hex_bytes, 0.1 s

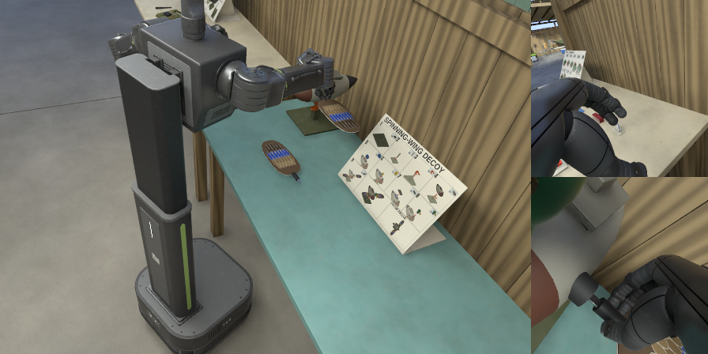R 311 896 1498, 4 100 -9, 92 -1 39, 10, tips 13 26 104, 20 49 105, 5 50 105, -9 36 47, -18 35 43. L -118 802 1754, 56 79 26, 3 29 -96, 50, tips 12 -7 104, 20 -70 105, 6 -70 105, -8 -34 55, -18 -33 50. Base. Camera 1888, 5 67 74, 100 -8 0

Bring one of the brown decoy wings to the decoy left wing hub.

80C7FE7FF80381C800FFF80080080080080080080080080080080080080080080080080080080080080060F800800800800800800800800800800800800800800800800800800
